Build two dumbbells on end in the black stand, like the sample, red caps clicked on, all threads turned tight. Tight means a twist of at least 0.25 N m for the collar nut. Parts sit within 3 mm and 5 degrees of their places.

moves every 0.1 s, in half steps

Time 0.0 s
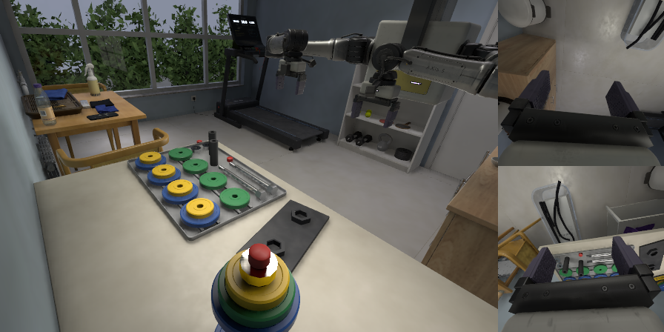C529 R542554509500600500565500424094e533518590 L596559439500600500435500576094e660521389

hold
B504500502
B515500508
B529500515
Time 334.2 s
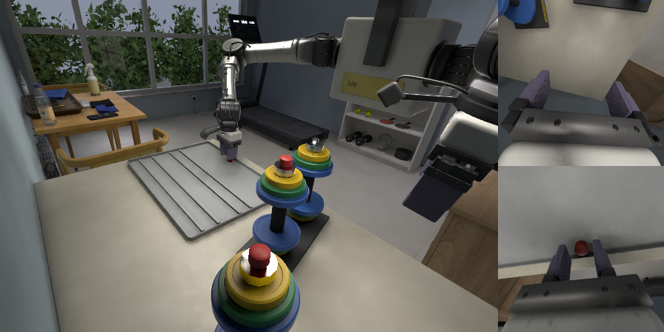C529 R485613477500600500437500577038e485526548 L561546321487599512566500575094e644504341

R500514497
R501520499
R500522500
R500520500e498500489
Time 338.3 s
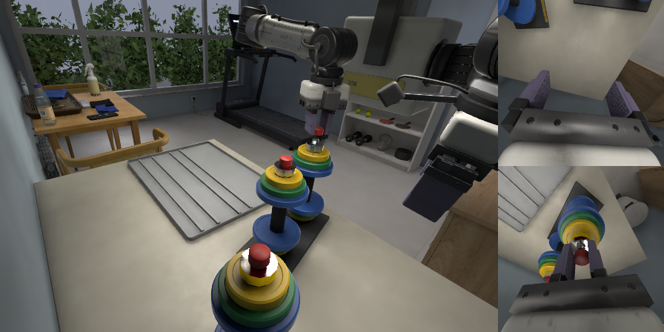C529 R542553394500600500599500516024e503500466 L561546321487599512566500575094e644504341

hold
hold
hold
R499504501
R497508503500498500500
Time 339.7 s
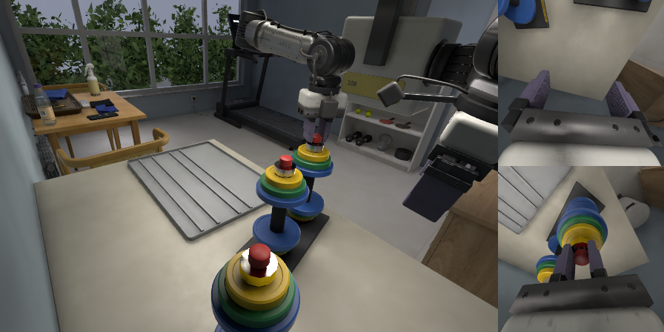C529 R542557394500600500599500516024e503503465 L561546321487599512566500575094e644504341

R500506500
R500510500
R500512500
R499516501
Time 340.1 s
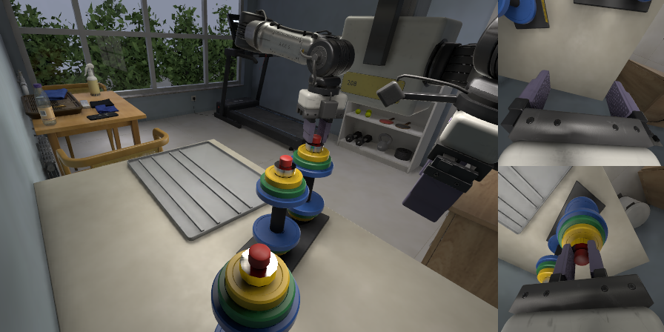C529 R542558394500600500599500516024e503503465 L561546321487599512566500575094e644504341

R500520503
R500522503
R500526503
hold
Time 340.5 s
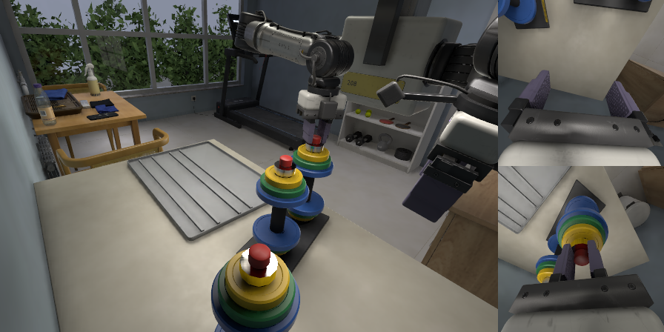C529 R541558393500600499599500516024e502504465 L561546321487599512566500575094e644504341

R501526504
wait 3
R500516503
R500508503
R500504503
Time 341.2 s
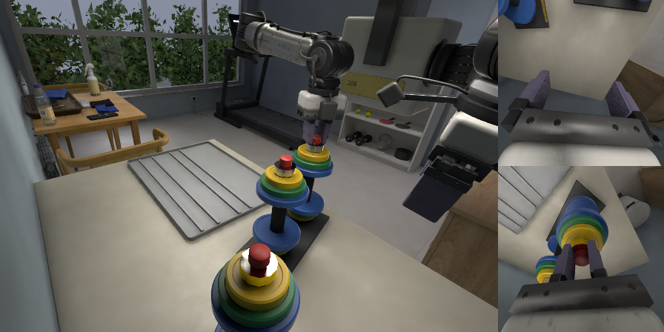C529 R542558394500600499599500516024e502504465 L561546321487599512566500575094e644504341

R500500503
hold
hold
R500500500500500500515
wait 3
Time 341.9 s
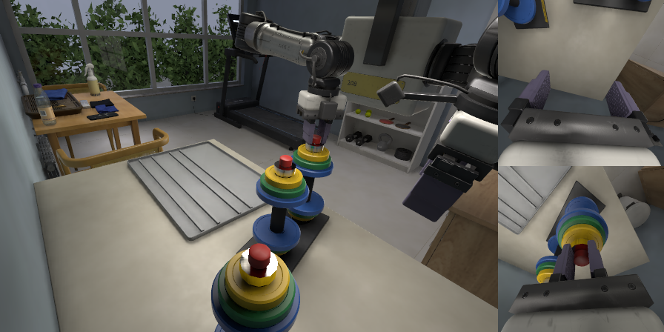C529 R542558394500600499599500516028e502504465 L561546321487599512566500575094e644504341

hold
hold
hold
hold
R500484500
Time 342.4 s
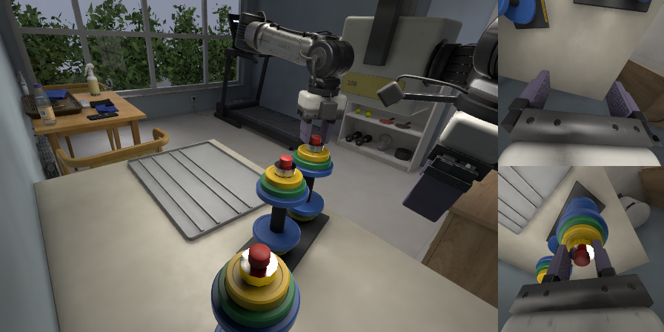C529 R542558394500600500599500516039e503504465 L561546321487599512566500575094e644504341

R500466503
R498444507e501464507
R499430520501500499500e496456517
R498432548e481460539
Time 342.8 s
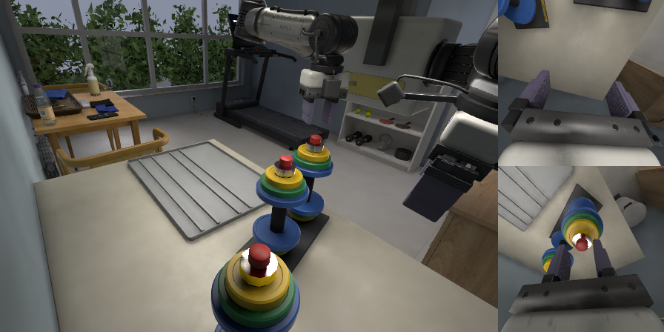C529 R541545397500600500599500516039e502497467 L561546321487599512566500575094e644504341

R498446581e466464564
R495460607
R493472617
R495484607
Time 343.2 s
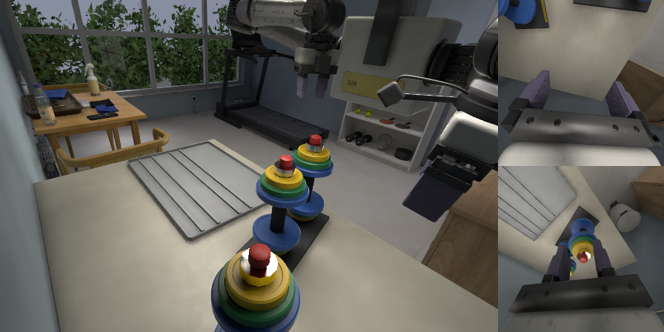C529 R540537420500600500599500516039e494491484 L561546321487598512566500575094e644504341

R497490586
R497494559
R498496537
R499498517
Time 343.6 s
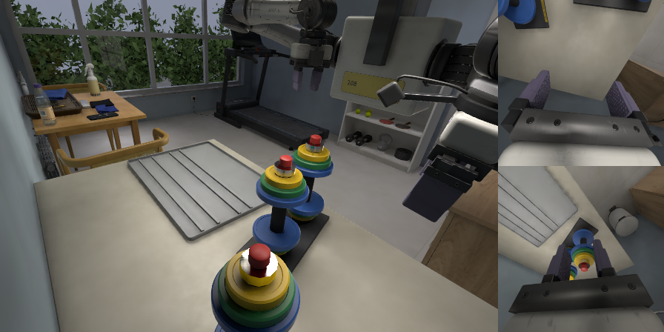C529 R540536431500600500599500516039e489490495 L561546321487598512566500575094e644504341

R501500504500500500500
hold
hold
hold
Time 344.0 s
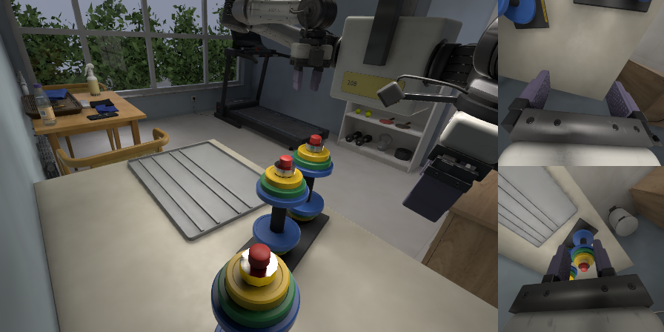C529 R540536431500600500599500516039e489490496 L561546321487599512566500575094e644504341

hold
hold
hold
hold
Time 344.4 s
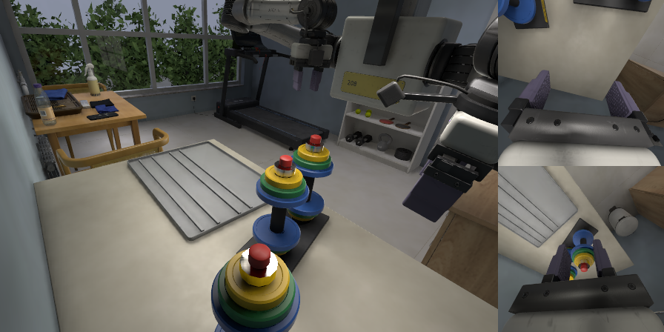C529 R540536431500600500599500516039e489490496 L561546321487599512566500575094e644504341

done
